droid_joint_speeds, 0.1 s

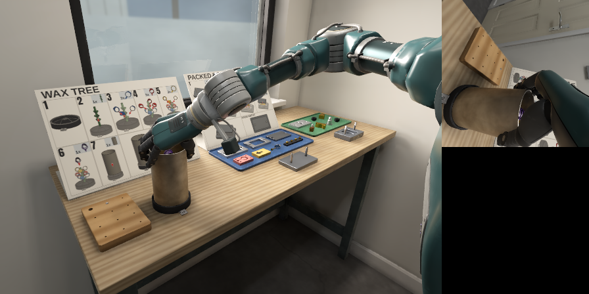R joints 97 44 -108 117 40 -52 25, 570 -63 136, 49 -31 -82, 53 85 0, 81, tips 14 -1 124, 20 95 127, 4 96 126, -13 94 122, -28 96 107. Torso joints 678. Camera 142 304 414, 55 -73 -41, -79 -61 2

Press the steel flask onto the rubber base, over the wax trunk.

[0.04, 0.00, 0.01, 0.00, 0.06, -0.01, -0.03, 0.31, 0.000, 0.000, 0.000, 0.000, 0.000, 0.000, 0.000, 0.000, 0.000, 0.000, 0.000, 0.000, 0.000, 0.000, 0.000, 0.000]
